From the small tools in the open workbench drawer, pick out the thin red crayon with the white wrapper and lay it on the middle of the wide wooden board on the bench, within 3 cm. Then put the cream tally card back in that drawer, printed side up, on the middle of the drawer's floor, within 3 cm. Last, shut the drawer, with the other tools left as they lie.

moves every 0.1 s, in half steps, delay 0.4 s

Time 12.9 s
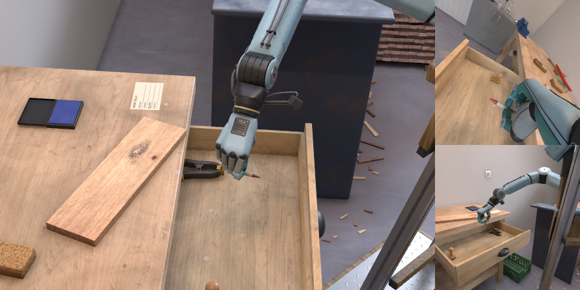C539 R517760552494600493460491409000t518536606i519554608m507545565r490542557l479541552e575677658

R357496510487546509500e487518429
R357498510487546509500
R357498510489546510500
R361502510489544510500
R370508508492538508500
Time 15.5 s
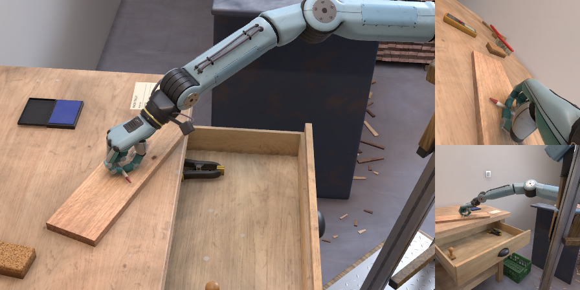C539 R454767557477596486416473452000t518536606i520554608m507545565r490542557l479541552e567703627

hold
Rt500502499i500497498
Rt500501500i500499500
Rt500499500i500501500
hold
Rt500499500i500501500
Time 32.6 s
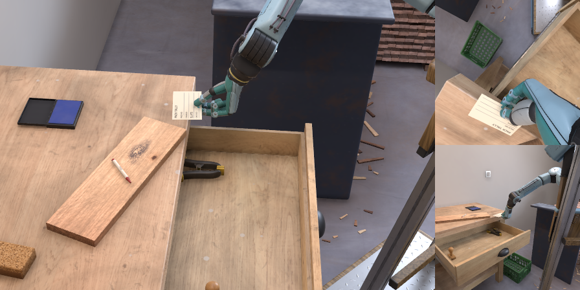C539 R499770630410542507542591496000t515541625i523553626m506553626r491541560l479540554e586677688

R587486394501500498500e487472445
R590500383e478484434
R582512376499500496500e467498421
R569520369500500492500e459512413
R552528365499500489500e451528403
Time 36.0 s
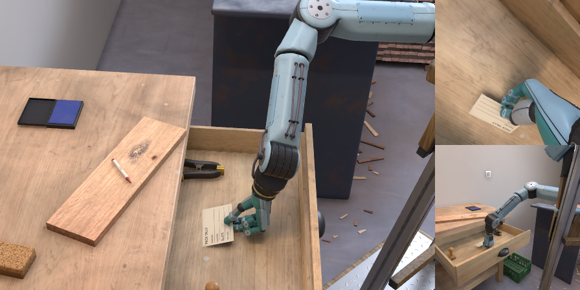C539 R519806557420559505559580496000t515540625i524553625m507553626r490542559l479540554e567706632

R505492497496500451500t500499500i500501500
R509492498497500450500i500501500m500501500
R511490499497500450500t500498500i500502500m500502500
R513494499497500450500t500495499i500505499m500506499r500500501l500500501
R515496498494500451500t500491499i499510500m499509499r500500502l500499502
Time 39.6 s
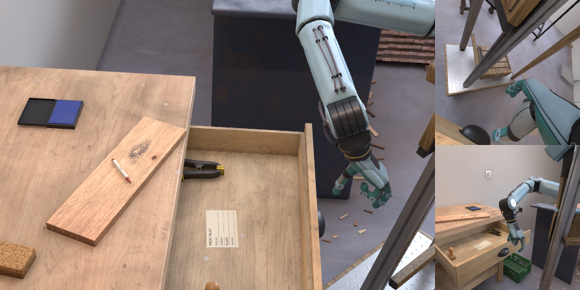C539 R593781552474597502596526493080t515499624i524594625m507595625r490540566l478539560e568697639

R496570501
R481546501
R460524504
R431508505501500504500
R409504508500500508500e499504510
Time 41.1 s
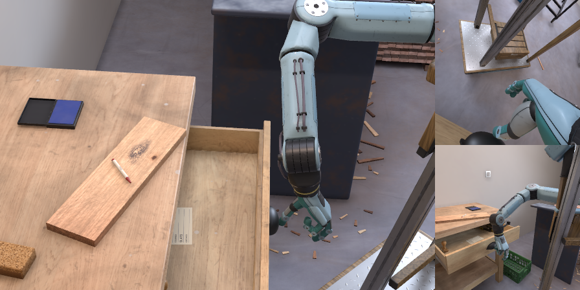C539 R554807555456590503589545494075t515504625i524594625m507595625r490540566l478539560e566710636

R355506510500498531500e501516480
R357506510500500531500e500524475
R363504510501500529500
R373502511501500527500t499486496
R390502509503500521500
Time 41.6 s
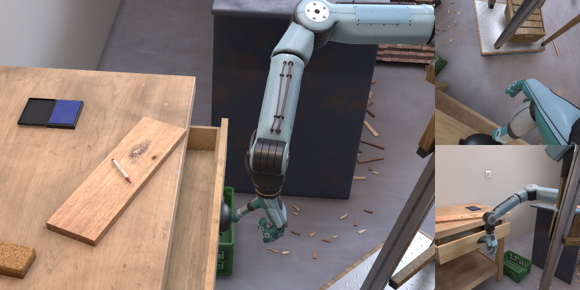C539 R526809557440580504579561495079t515500625i524594625m507595625r490540566l478539560e566711632

R407502507502500517500t500491497
R428500506t501494498
R447498505t501497499
R468498502t501499499
hold
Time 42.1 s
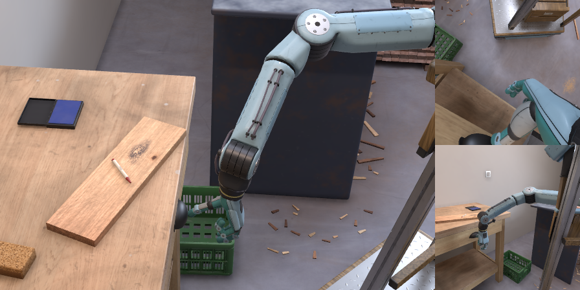C539 R501810559428569505569572495086t514493623i524594625m507595625r490540566l478539560e566717626

Rt500505501
Rt500507502
Rt500506502
hold
Rt500501501
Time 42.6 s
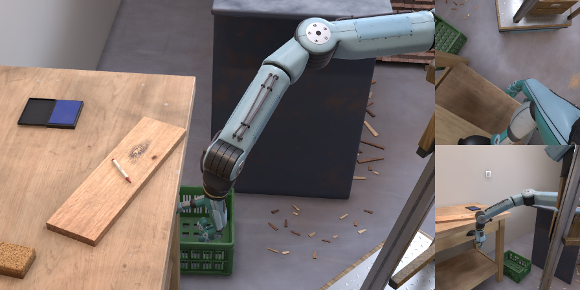C539 R494810559426567505567574495086t515493622i524594625m507595625r490540566l478539560e567719623

R506496500
R527496499t500496500i500504500m500504500
R554494498t500493500i500504501m500507500e495478526
R584486495t500491499i500510499m500510500e496460538
R603476494t500493499i500508499m500508500e496450538
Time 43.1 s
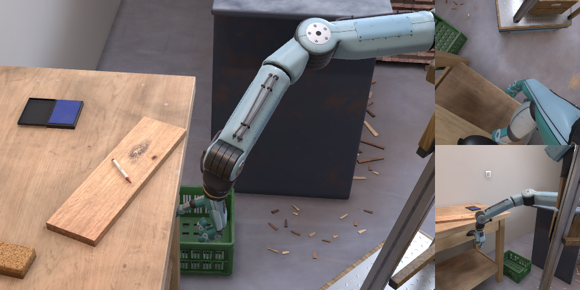C539 R494810559426567505567574495081t515499624i524594625m507595625r490540566l478539560e567719623

R605462494
R600454495
R583452497
R569456497
R544470499
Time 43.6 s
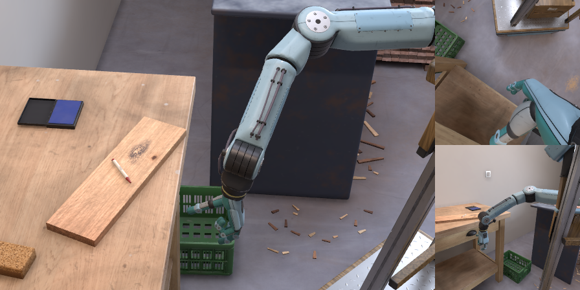C539 R509807558426567505567574495096t515488623i524606624m507606625r490540566l478539560e566711629

hold
R511492499
hold
hold
hold
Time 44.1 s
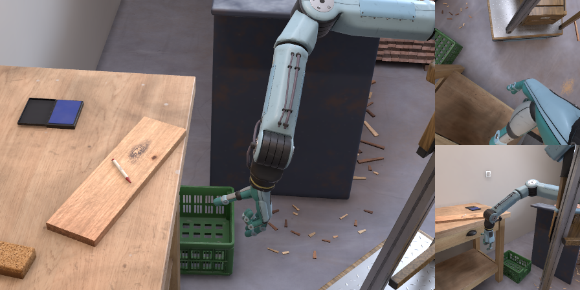C539 R521800557426567505567574495096t515488623i524606624m507606625r490540566l478539560e567702632

hold
hold
hold
hold
hold
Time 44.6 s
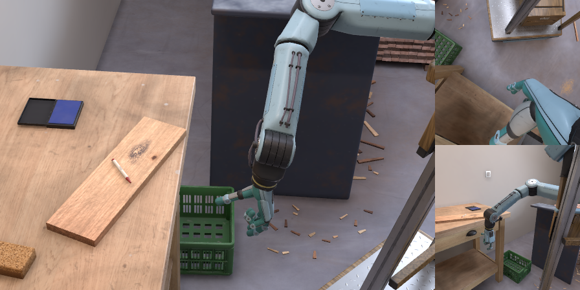C539 R521800557426567505567574495096t515488623i524606624m507606625r490540566l478539560e567702632

hold
hold
hold
hold
hold
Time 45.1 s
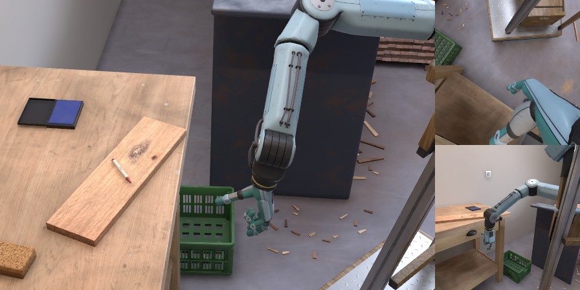C539 R521800557426567505567574495096t515488623i524606624m507606625r490540566l478539560e567702632

done
